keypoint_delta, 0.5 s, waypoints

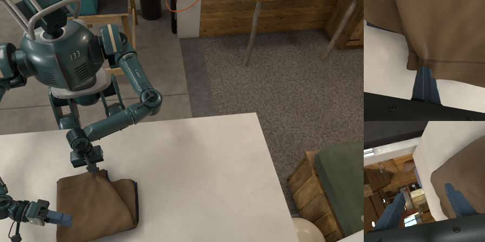R -384 941 254, 94 31 -12, -31 95 5, 70. L -353 1009 474, 4 100 -9, -96 1 -27, 0. Base. Camera 1086, 0 82 58, 100 0 0

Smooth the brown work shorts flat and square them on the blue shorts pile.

R500500500 L484509497499499500499499500 B500500500
